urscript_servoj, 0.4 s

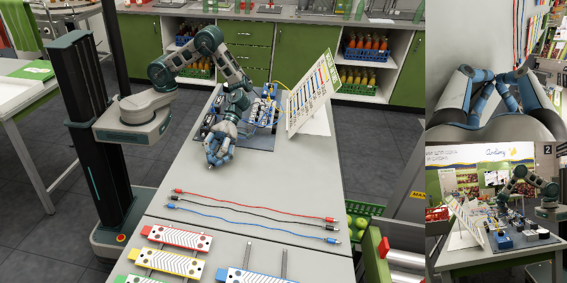R joints -56 68 47 104 61 22 114, 426 -205 882, -28 -77 -58, -80 -14 58, 11, tips 0 -20 154, 11 0 151, 0 10 151, -18 0 154. Torso joints 567. Base. Camera 572 -1043 1584, -14 80 -59, 99 17 -1
servoj([-0.9806, 1.1944, 0.8186, 1.8167, 1.0632, 0.3823, 1.9959])
rq_move(237)
set_thumb([0.000, -0.020, 0.154])
set_index([0.011, 0.000, 0.151])
set_middle([0.000, 0.010, 0.151])
set_ring([-0.018, 0.000, 0.154])
set_torso([0.567])
set_base([0.000, 0.000, 0.0000])

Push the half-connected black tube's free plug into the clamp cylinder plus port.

servoj([-0.9797, 1.1944, 0.7932, 1.8236, 1.0715, 0.3920, 1.9751])
rq_move(227)
set_thumb([0.000, -0.020, 0.155])
set_index([0.017, 0.000, 0.154])
set_middle([0.000, 0.016, 0.154])
set_ring([-0.016, 0.000, 0.154])
set_base([0.000, 0.000, -0.0001])
